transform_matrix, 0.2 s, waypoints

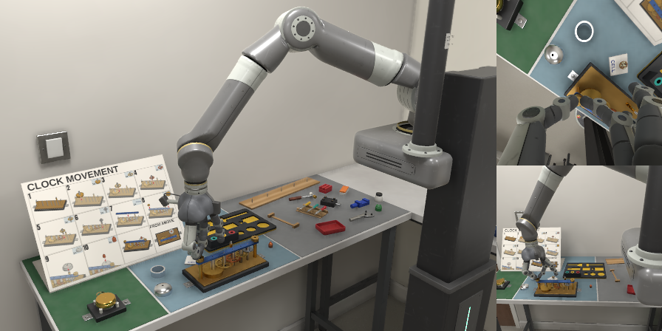R 294 574 963, 0 1 -100, 62 -78 0, 2, tips 0 -14 172, 30 95 176, 0 11 175, -30 94 176. Camera -691 1082 1599, 78 -53 -34, -56 -83 0
matrix: 0.784 0.620 0.004 0.294 0.620 -0.784 0.007 0.574 0.007 -0.003 -1.000 0.963; gripper: 0.002; thumb: 0.000 -0.014 0.172; index: 0.030 0.095 0.176; middle: 0.000 0.011 0.175; ring: -0.030 0.094 0.176

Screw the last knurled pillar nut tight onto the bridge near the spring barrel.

matrix: 0.918 0.396 -0.003 0.290 0.396 -0.918 -0.004 0.572 -0.004 0.003 -1.000 0.949; gripper: 0.000; thumb: 0.000 0.006 0.162; middle: 0.000 -0.024 0.154
